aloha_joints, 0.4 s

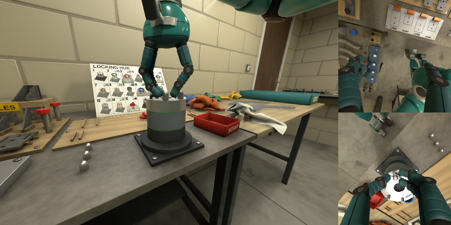R joints 104 83 -65 130 107 -92 34, 372 -217 1002, 1 -1 -100, 79 62 0, 17, tips 0 -17 146, 12 17 147, -12 16 146. L joints 27 135 19 85 -44 114 -72, 339 403 1263, 0 0 -100, 0 -100 0, 126, tips 0 75 145, 12 -74 147, -12 -74 147. Torso joints 433. Base. Head -40 15. Camera 175 -60 1018, 74 -62 -26, -64 -77 0
[0.479, 2.357, 0.329, 1.481, -0.769, 1.983, -1.257, 1.00, 0.000, 0.075, 0.145, 0.012, -0.074, 0.147, -0.012, -0.074, 0.147, 1.822, 1.445, -1.133, 2.262, 1.873, -1.608, 0.594, 0.13, 0.000, -0.017, 0.146, 0.012, 0.017, 0.147, -0.012, 0.016, 0.146, 0.433, 0.000, 0.000, 0.000, -0.698, 0.262]

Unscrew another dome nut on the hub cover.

[0.479, 2.357, 0.329, 1.482, -0.769, 1.982, -1.257, 1.00, 0.000, 0.075, 0.145, 0.012, -0.074, 0.147, -0.012, -0.074, 0.147, 1.875, 1.452, -1.197, 2.266, 1.882, -1.579, 1.530, 0.14, 0.000, -0.017, 0.146, 0.012, 0.017, 0.147, -0.012, 0.016, 0.146, 0.433, 0.000, 0.000, 0.000, -0.697, 0.262]
